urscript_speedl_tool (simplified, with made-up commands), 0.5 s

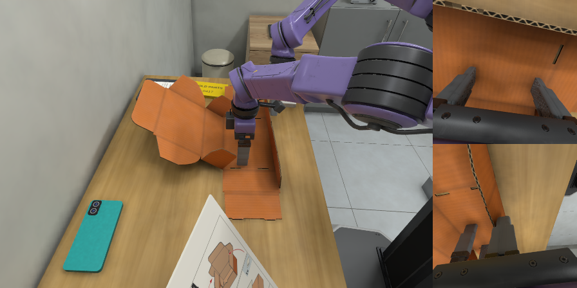R 169 499 672, -8 95 -31, 100 7 -4, 0. L 72 551 569, 0 100 0, -1 0 -100, 93. Base. Camera 566, 0 69 73, 100 0 0

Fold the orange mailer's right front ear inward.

right: speedl(in_tool([0.115, 0.121, -0.005, -0.10, 0.09, 0.00]), a=5)
right: rq_move(36)
left: speedl(in_tool([0.000, 0.000, 0.000, 0.00, 0.00, 0.00]), a=5)
left: rq_move(0)
set_base([0.000, 0.000, 0.000])
